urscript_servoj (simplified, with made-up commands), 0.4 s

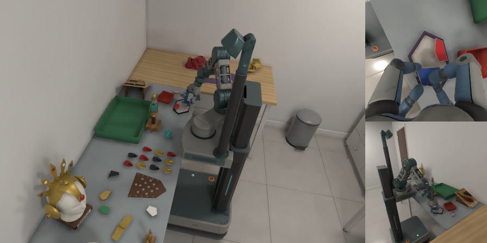R joints 125 -58 34 117 -24 27 8, 211 -398 808, 33 16 -93, 44 -90 0, 39, tips 0 -29 157, 21 0 125, 0 29 158, -21 0 125. Torso joints 572. Base. Camera 62 1210 2034, 8 -75 -66, -98 -17 8
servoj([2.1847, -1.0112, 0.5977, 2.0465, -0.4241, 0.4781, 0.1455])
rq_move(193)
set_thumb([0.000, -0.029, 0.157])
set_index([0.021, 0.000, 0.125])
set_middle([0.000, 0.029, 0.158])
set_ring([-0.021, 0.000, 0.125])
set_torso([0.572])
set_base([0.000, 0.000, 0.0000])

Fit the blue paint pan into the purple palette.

servoj([2.1805, -1.0102, 0.6375, 2.0535, -0.4079, 0.4225, 0.1371])
rq_move(217)
set_thumb([0.000, -0.024, 0.155])
set_index([0.021, 0.000, 0.124])
set_middle([0.000, 0.021, 0.156])
